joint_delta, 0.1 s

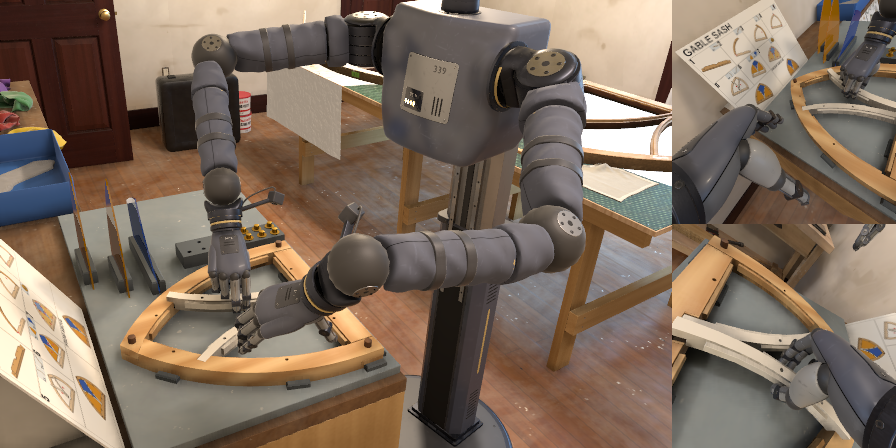R joints 85 34 -124 94 82 -17 4, 510 -83 52, -4 1 -100, 49 87 -1, 24, tips 14 27 125, 20 67 125, 3 66 125, -9 40 66, -21 39 60. L joints 59 35 -47 65 92 -78 -25, 611 198 194, -30 -22 -93, -66 75 4, 96, tips 15 12 123, 21 -106 124, 4 -106 125, -13 -107 122, -28 -104 102. Torso joints 829. Base. Camera 1056 768 761, -60 -65 -47, -75 66 3

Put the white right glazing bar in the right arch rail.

R500497500499497500500484t501509498i501490498m501491498l500500500 L500500500501500500500500
